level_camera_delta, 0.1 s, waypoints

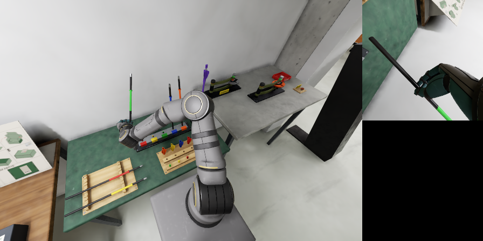R -280 578 477, 18 52 84, -98 0 21, 5, tips 12 31 105, 18 48 105, 4 48 104. Base. Camera 824, 0 76 65, 100 0 0

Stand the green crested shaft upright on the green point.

R529500520512488498495t500516494i500494498m501494498 B500499500
